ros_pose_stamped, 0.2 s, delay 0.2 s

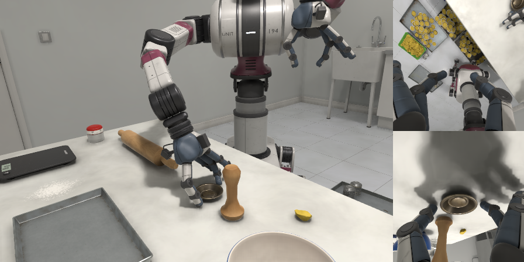R 742 -100 17, 14 40 -91, -94 34 0, 85, tips 0 -52 145, 23 101 131, 0 51 146, -23 101 131. L 508 153 290, 0 0 -100, 0 -100 0, 45, tips 0 33 145, 23 -103 129, 0 -31 146, -23 -103 129. Camera 1324 0 371, -93 -19 -32, -18 98 -6
right_pose: {position: {x: 0.7416, y: -0.1004, z: 0.0171}, orientation: {x: -0.561, y: 0.799, z: 0.125, w: 0.178}}
right_gripper: {position: 0.0853}
right_thumb: {thumb_x: 0.0000, thumb_y: -0.0524, thumb_z: 0.1448}
right_index: {index_x: 0.0230, index_y: 0.1010, index_z: 0.1307}
right_middle: {middle_x: 0.0000, middle_y: 0.0506, middle_z: 0.1459}
right_ring: {ring_x: -0.0230, ring_y: 0.1009, ring_z: 0.1307}
left_pose: {position: {x: 0.5076, y: 0.1526, z: 0.2897}, orientation: {x: 1.000, y: 0.000, z: 0.000, w: 0.000}}
left_gripper: {position: 0.0454}
left_thumb: {thumb_x: 0.0000, thumb_y: 0.0326, thumb_z: 0.1450}
left_index: {index_x: 0.0230, index_y: -0.1027, index_z: 0.1288}
left_middle: {middle_x: 0.0000, middle_y: -0.0305, middle_z: 0.1464}
left_ring: {ring_x: -0.0230, ring_y: -0.1027, ring_z: 0.1288}

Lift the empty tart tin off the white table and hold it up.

right_pose: {position: {x: 0.7416, y: -0.0995, z: 0.0171}, orientation: {x: -0.561, y: 0.799, z: 0.123, w: 0.178}}
right_gripper: {position: 0.0744}
right_thumb: {thumb_x: 0.0000, thumb_y: -0.0473, thumb_z: 0.1448}
right_index: {index_x: 0.0230, index_y: 0.1031, index_z: 0.1293}
right_middle: {middle_x: 0.0000, middle_y: 0.0447, middle_z: 0.1469}
right_ring: {ring_x: -0.0230, ring_y: 0.1031, ring_z: 0.1293}
left_pose: {position: {x: 0.5151, y: 0.1513, z: 0.2847}, orientation: {x: 1.000, y: -0.002, z: 0.007, w: 0.001}}
left_thumb: {thumb_x: 0.0000, thumb_y: 0.0322, thumb_z: 0.1450}
left_index: {index_x: 0.0230, index_y: -0.1033, index_z: 0.1294}
left_middle: {middle_x: 0.0000, middle_y: -0.0304, middle_z: 0.1466}
left_ring: {ring_x: -0.0230, ring_y: -0.1033, ring_z: 0.1294}
